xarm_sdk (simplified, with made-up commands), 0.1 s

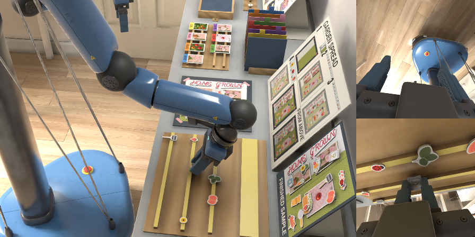R 407 -378 31, -43 16 -89, -37 -93 1, 23. L 301 290 118, 0 0 -100, 0 -100 0, 94. Base. Camera 168 -1175 953, 17 72 -67, 97 -23 0
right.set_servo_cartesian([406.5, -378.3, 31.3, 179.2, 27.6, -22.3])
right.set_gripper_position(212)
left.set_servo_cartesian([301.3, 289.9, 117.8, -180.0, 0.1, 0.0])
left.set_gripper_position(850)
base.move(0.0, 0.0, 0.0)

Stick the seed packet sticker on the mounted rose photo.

right.set_servo_cartesian([402.7, -376.7, 33.0, 179.5, 19.6, -22.2])
right.set_gripper_position(131)
left.set_servo_cartesian([300.7, 290.2, 118.3, -180.0, 0.0, 0.0])
base.move(-0.1, -0.1, 0.0)
